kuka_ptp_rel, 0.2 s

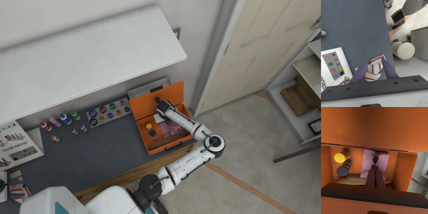R joints 94 102 -107 111 77 -83 31, 282 -553 75, -5 -13 -99, -35 -93 14, 3. L joints 111 46 -121 94 104 -73 -71, 493 271 132, 0 0 -100, -92 40 0, 53. Torso joints 358. Base. Camera -14 -242 1281, 31 -26 -91, -65 -76 -1

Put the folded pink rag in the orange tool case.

R: PTP_REL {A1 -1.67, A2 -2.81, A3 -1.59, A4 0.74, A5 -2.29, A6 0.86, A7 4.74}
R: GRIP(3.4)
